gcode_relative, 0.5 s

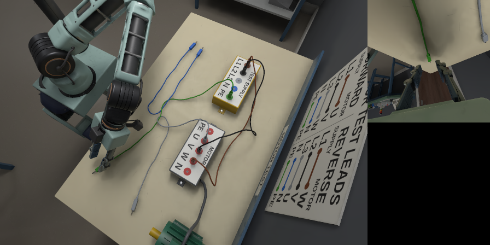R 307 -199 58, -22 -62 -76, 94 -35 1, 46. Base. Camera 631 -142 700, -21 28 -94, 86 50 -5

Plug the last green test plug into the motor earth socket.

G91 G1 X2.8 Y-9.8 Z-28.8 A-0.1 B0.2 C-2.3 S27.6
